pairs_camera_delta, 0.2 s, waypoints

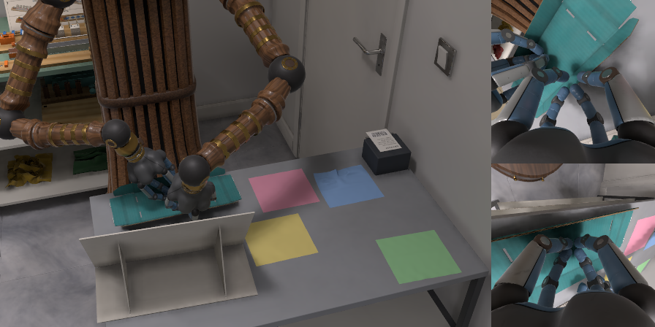R -237 85 1933, 47 61 65, 78 6 -62, 11, tips 0 -15 177, 16 0 179, 0 16 179, -15 -2 178. L -167 125 1836, -13 38 92, 97 -16 20, 30, tips 0 24 179, 25 0 178, 0 -25 179, -4 0 168. Base. Camera 1296, -1 -78 -62

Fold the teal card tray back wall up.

R: position x=+0 y=+17 z=+9 rotation rx=+0.0 ry=-0.1 rz=+0.4 grip=+26 thumb thumb_x=+0 thumb_y=-26 thumb_z=+10 index index_x=+0 index_y=-1 index_z=+0 middle middle_x=+0 middle_y=+0 middle_z=+0 ring ring_x=-46 ring_y=-2 ring_z=+13 | L: position x=+17 y=+18 z=+14 rotation rx=+0.1 ry=+0.1 rz=-0.1 grip=-1 index index_x=+1 index_y=+0 index_z=+0 middle middle_x=+0 middle_y=+0 middle_z=+0 ring ring_x=-20 ring_y=+0 ring_z=+11 | base forward=+1 left=+0 turn_left=+0.0
